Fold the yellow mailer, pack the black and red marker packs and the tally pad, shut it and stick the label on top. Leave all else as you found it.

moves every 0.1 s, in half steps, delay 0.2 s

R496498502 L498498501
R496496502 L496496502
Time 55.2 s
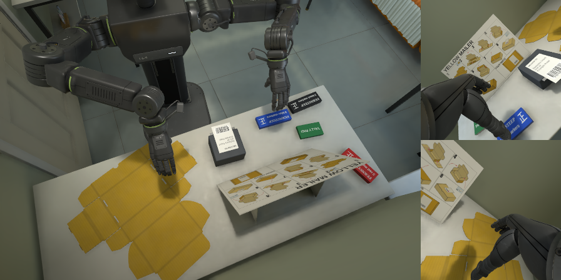C568 R477686310500600500524500403081t513490603i518589604m503590605r489590602l476588586e399635356 L562693369500600500476500597080t513510603i518411604m503410605r489410602l476412586e580675459

R496490502e502492499 L497490504e500488500
R498480501e502482499 L497480504e500480500
R498468501e502470499 L499468503e500468500
R498458501e502462499 L498458501e500458500
R496450502e502454499 L498448501e500446500
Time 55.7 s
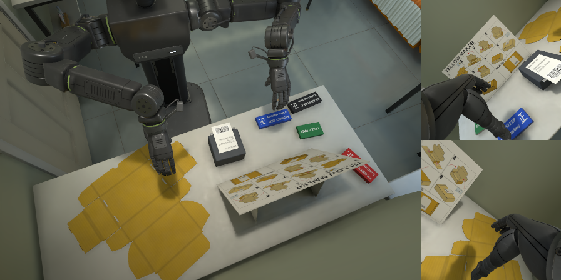C568 R477683310500600500524500403081t513490603i518589604m503590605r489590602l476588586e399632357 L562690369500600500476500597080t513510603i518411604m503410605r489410602l476412586e580672459

R496440502e503448501 L496438502e500438500
R496438502e503448501 L496436502e500434500
R499442503e503450501 L497442504e500440500
R499446503e502452499 L499448503e500444500
R498448501e502452499 L499450503e500446500
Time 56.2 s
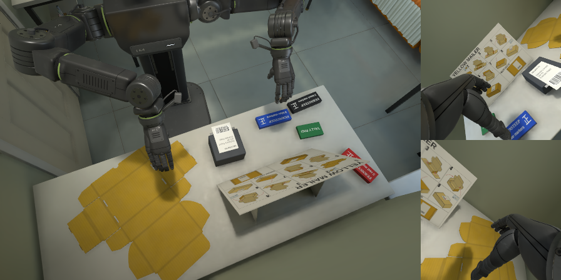C568 R477671310500600500524500403081t513490603i518589604m503590605r489590602l476588586e399621357 L562678369500600500476500597080t513510603i518411604m503410605r489410602l476412586e580660459

R496450502e501452497 L498450501e500448500
R496450502e502450499 L496448502e500448500
R496450502e502450499 L496448502e500448500
R498448501e502450499 L496446502e500446500
R498446501e502450499 L497446504e500444500
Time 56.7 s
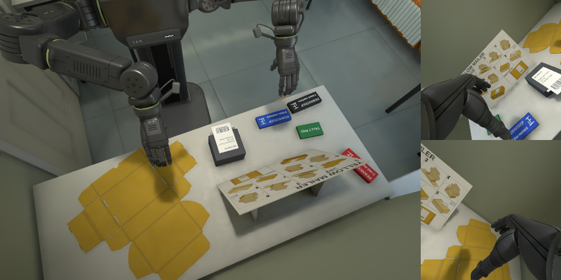C568 R477660310500600500524500403081t513490603i518589604m503590605r489590602l476588586e399610357 L562667369500600500476500597080t513510603i518411604m503410605r489410602l476412586e580649459

R498446501e502450499 L499446503e500444500
R496448502e502450499 L497450504e500446500
R496448502e502450499 L496448502e500444500
R496450502e502450499 L496448502e500446500
R496448502e502450499 L498446501e500444500
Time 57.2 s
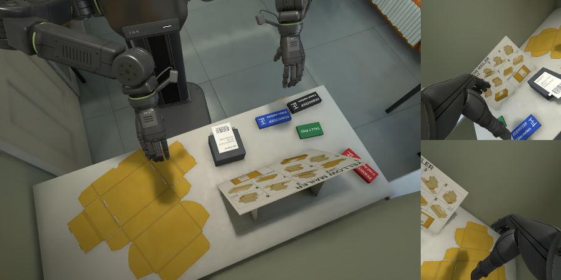C568 R477650310500600500524500403081t513490603i518589604m503590605r489590602l476588586e399601357 L562657369500600500476500597080t513510603i518411604m503410605r489410602l476412586e580640459

R496446502e502450499 L498446501e500444500
R496448502e502452499 L497448504e500448500
R496450502e502452499 L497450504e500448500
R497450504e502452499 L497450504e500448500
R497448504e502452499 L496448502e500444500
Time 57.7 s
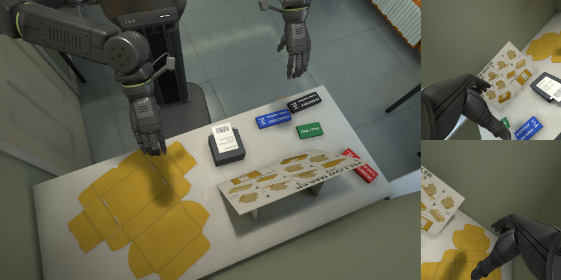C568 R477638309500600500524500403081t513490603i518589604m503590605r489590602l476588586e399587357 L562645369500600500476500597080t513510603i518411604m503410605r489410602l476412586e580627459

R496450502e502454499 L496450502e500448500
R496452502e502454499 L496450502e500448500
R498452501e504454498 L497450504e500450500
R498450501e504452498 L497450504e500448500
R496452502e503452496 L497452504e500450500
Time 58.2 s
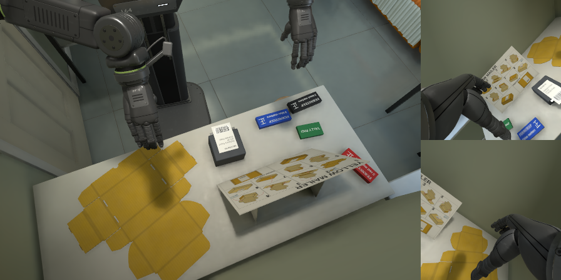C568 R477627310500600500524500403081t513490603i518589604m503590605r489590602l476588586e399577357 L562634369500600500476500597080t513510603i518411604m503410605r489410602l476412586e580616459

R496458502e501452497 L498458501e500454500
R496466502e501462497 L496466502e500464500
R496478502e504476498 L496478502
hold
hold
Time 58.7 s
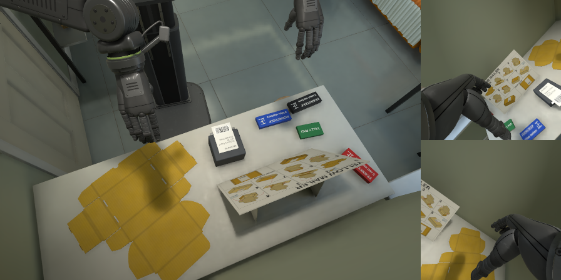C568 R477619309500600500524500403081t513490603i518589604m503590605r489590602l476588586e399567356 L562626369500600500476500597080t513510603i518411604m503410605r489410602l476412586e580608459

hold
R497496504 B501499500
L497496504 B508496498
B521489495
B533482493
B540478491
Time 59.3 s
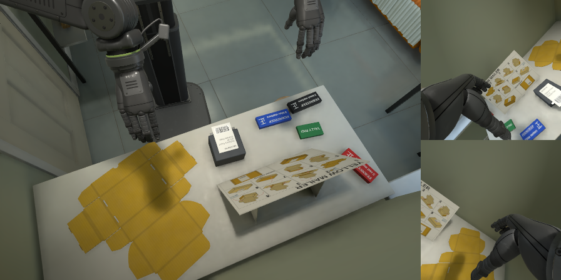C568 R477618309500600500523500403081t513490603i518589604m503590605r489590602l476588586e398567355 L562625369500600500477500597080t513510603i518411604m503410605r489410602l476412586e580607458

B541478491
B535481492
B524487495
B511495497
hold
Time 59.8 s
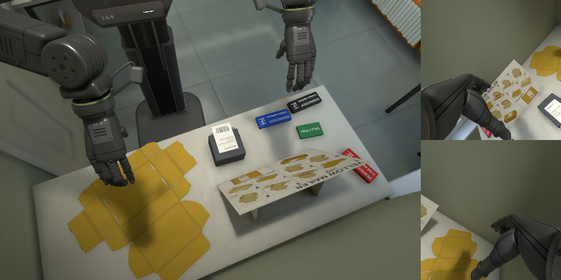C568 R466619285500600501520501402081t513490603i518589604m503590605r489590602l476588586e390567336 L553626342500600501479499598080t513510603i518411604m503410605r489410602l476412586e574607433

hold
hold
hold
hold
hold
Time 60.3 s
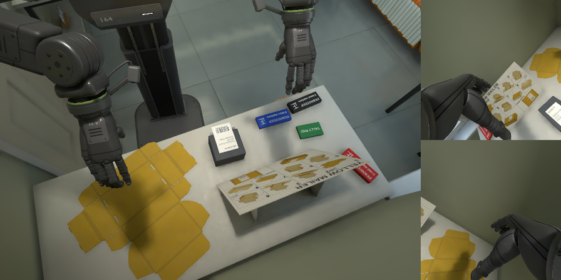C568 R466617285500600500520500402081t513490603i518589604m503590605r489590602l476588586e389567334 L553625342500600500480500598080t513510603i518411604m503410605r489410602l476412586e574607430

hold
hold
hold
hold
hold
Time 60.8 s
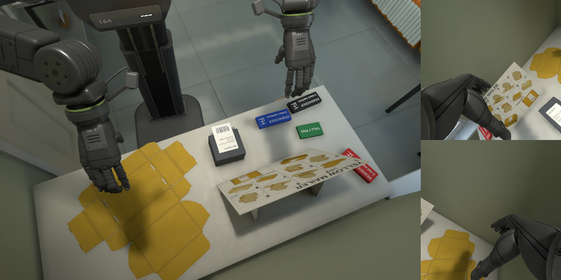C568 R465618284500600500520500402081t513490603i518589604m503590605r489590602l476588586e389567334 L552625341500600500480500598080t513510603i518411604m503410605r489410602l476412586e574608430

hold
R499500503
R507504510505500493500
R522514520514500484500
R540526531527502473500
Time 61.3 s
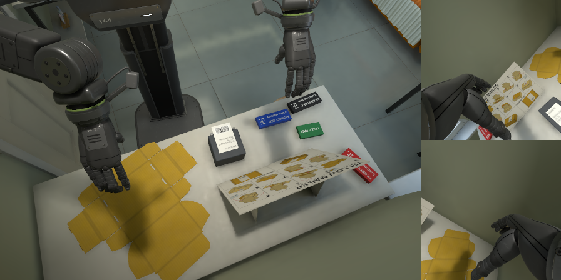C568 R465618284500600500520500402081t513490603i518589604m503590605r489590602l476588586e389567334 L552625340500600500480500598080t513510603i518411604m503410605r489410602l476412586e574607430

R557536543538506460500
R577538555553510449500
R591532568569514436500
R602520574583520424500
R604502573599530416500
